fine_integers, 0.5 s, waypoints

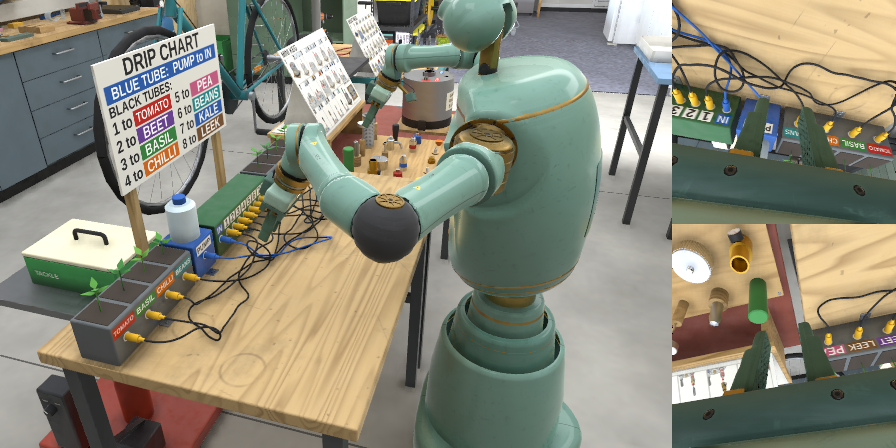R 456 -360 155, 42 1 -91, 0 100 1, 30. L 487 318 152, 43 -1 -90, 1 100 -1, 30. Base. Camera 74 1173 692, 26 -83 -49, -96 -29 -2
45560,-36018,15548,68,27051,102,2968,48740,31831,15203,165,26953,-115,3037,0,0,0

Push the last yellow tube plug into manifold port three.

45582,-36058,15528,75,27056,85,2968,45926,35487,15822,181,27010,-19,3037,1,-2,0
